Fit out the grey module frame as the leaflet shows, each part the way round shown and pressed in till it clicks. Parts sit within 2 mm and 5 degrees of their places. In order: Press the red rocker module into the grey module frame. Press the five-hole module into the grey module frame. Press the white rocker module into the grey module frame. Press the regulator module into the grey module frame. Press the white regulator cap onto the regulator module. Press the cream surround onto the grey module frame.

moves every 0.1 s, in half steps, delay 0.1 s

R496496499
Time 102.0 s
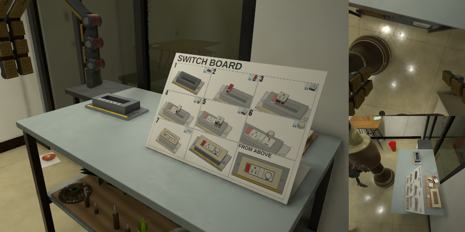C521 R458521345500600500591500458132e387377359

B500498500
B502491500
B504483500
B505474500
B506466500
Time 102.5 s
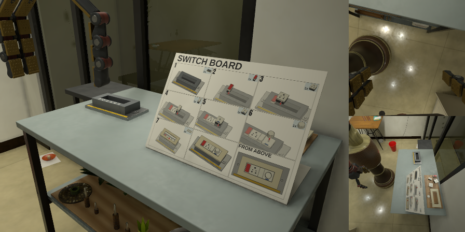C521 R463521344500600500591499458132e391377358

B508458500
B510452500
B511447500
B511443500
B512440500
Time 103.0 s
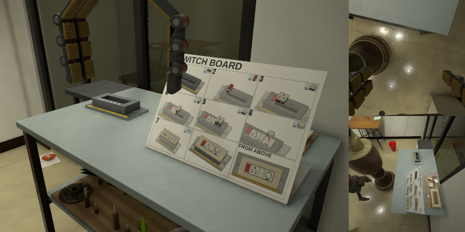C521 R487521338500600500591500458132e413377352

R496496499 B512439500
B512440500
B511441500
B511444499
B510448500
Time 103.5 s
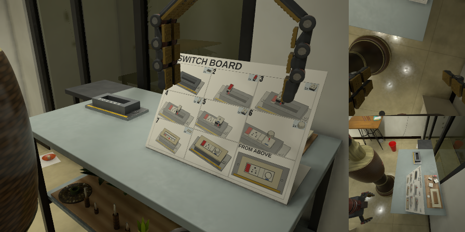C521 R519521330500600500591500458132e444377344

B509454500
B508460500
B506468500
B505476500
B503485500
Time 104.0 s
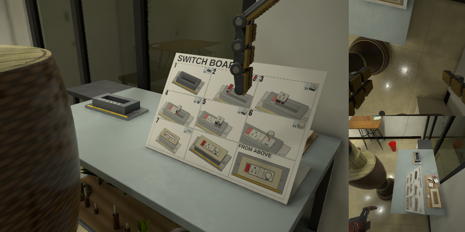C521 R540521325500600500591500457132e466377339

hold
hold
hold
R499496502500502500460
R504498508500504500460
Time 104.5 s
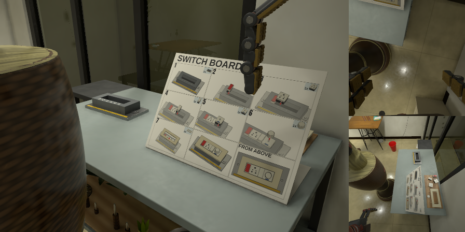C521 R541520324500600500590500457132e470377338

R502494524500508500460
R497486546500514500500
R494478574500524500500
R494472597500532500460
R497472615502538501460
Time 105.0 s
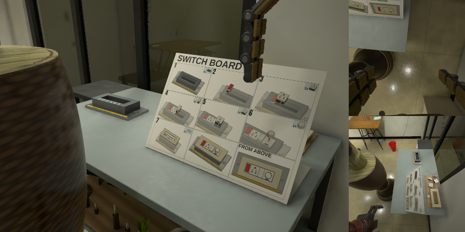C521 R542518337500600499583500445117e468375342

R497474626503542499460
R498478630503544499462
R497480632502546501500
R496486634502546501500
R496492634502544501500
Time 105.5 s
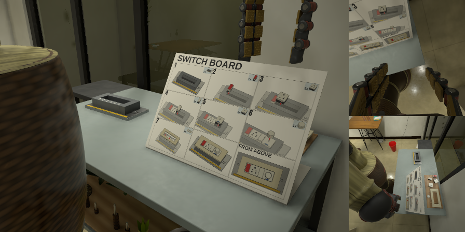C521 R542513371500600499555499416072e465373356

R496496634503544499500
R496498634503546499500
R496496634504546499500
R496496634504546501500
R496496634502544501500
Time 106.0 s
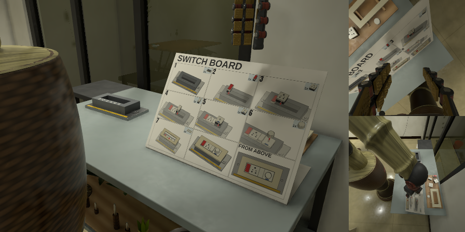C521 R541512407500600499516499401066e467376371

R496498634503544499500
R496498634503546499500
R496496634503546499500
R496498634503544499500
R498500635504544499500
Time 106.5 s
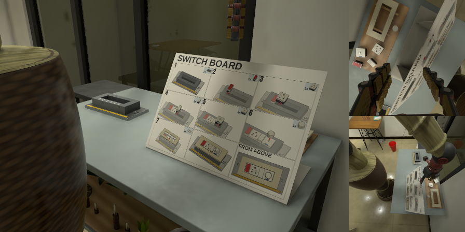C521 R541512443500600498475499403066e471384388

R496512634504544499500
R498526635503540499500
R496556634502532501500
R497584632503524499500
R497606626503516499500
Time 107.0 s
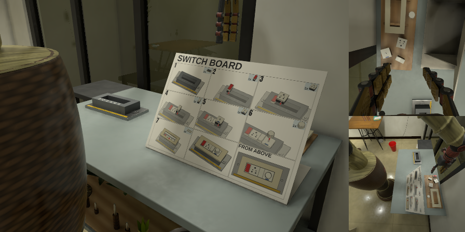C521 R540521479499600499443499418066e476399409

R498612618503510499500
R497614596
R496614573
R496614543
R499610521
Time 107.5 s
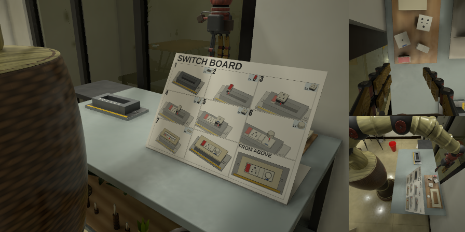C521 R540551505499600498438498421066e482433430

R498596506
R500578500
R499548497
R499524497
R499504497
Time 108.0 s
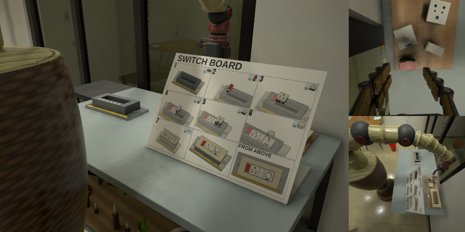C521 R540572507500600499438499421066e483451434

hold
hold
hold
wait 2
R497494497
R497492497
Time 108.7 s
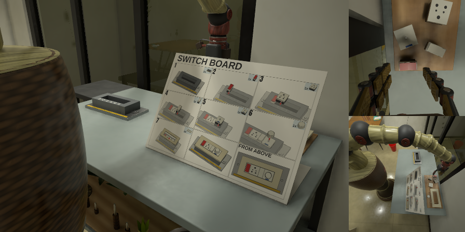C521 R540572507500600500438500421066e484452434

R497492497
hold
hold
R497500497500500500492
R497502497
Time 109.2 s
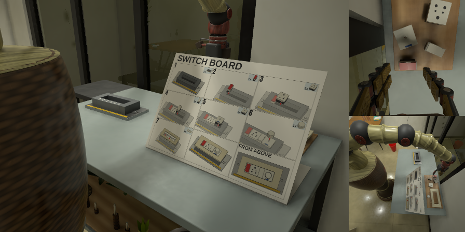C521 R540572507500600500438500421066e484451434

R498506495
R498510495503500499500
R498518495
R496520494
R497522497
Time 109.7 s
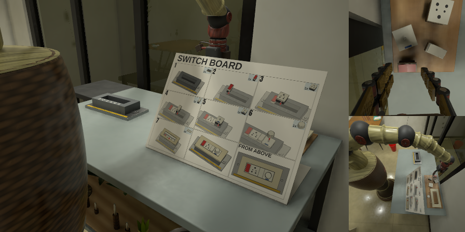C521 R540575506500600500438500421058e484453434

R498518499
R499516497
R497514497
R497506497
R496500499
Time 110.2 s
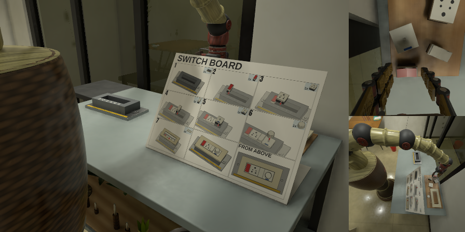C521 R540581506500600500438500421058e484457434

R497498497
hold
hold
hold
R498496499500500500476
hold
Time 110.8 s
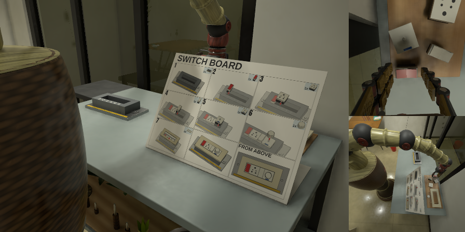C521 R540582506500600501438501421058e484458434

R497496497
hold
hold
hold
hold
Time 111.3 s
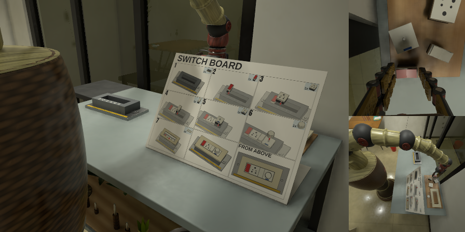C521 R540582506500600501438500421046e484458434

hold
hold
hold
hold
hold
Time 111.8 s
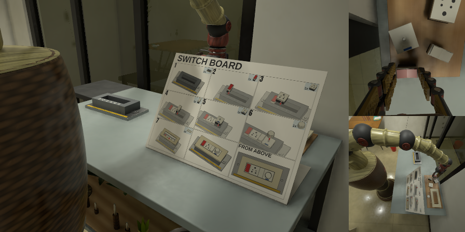C521 R540582506500600500438500421045e484458434

R496488499
R496476499
R496452499
R492430499
R480422502
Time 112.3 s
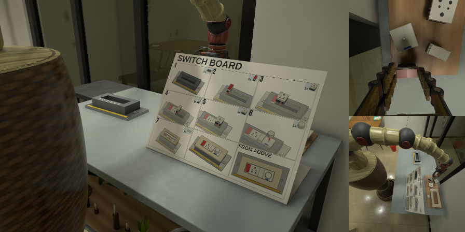C521 R540578506500600501438501421045e484454434

R463432504497498501500
R438456508
R417478514
R397492517
R382496517
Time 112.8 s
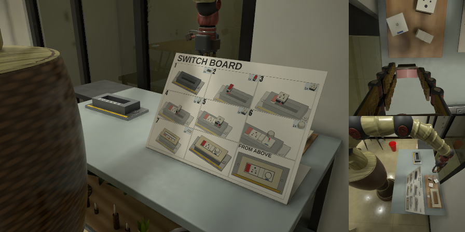C521 R528564508500600500439500421045e477439434

R375494519500498500500
R371494519
R373496520
R373496520
R373498520499498502500
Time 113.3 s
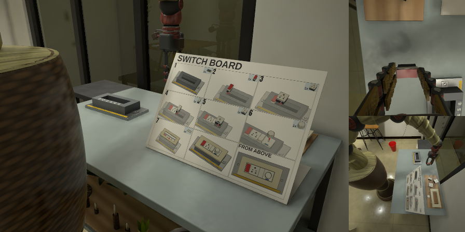C521 R495564514501600500440501420045e460429439

R375496521
R375496519
R375496519
R377496519501498503500
R379496520
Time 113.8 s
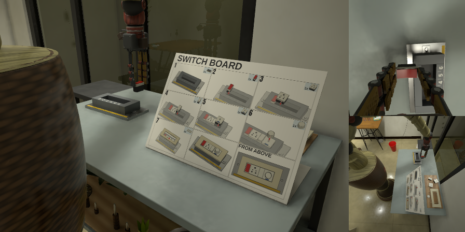C521 R461564520501600500440500420045e441425443

R389496517
R402498513
R427502509
R449504506
R473504504
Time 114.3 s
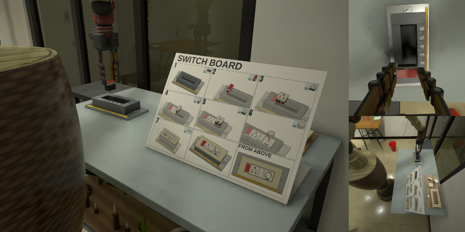C521 R434565524501600500441500419045e426425446

R489500501
R497500497500498500500
R499498497
hold
hold
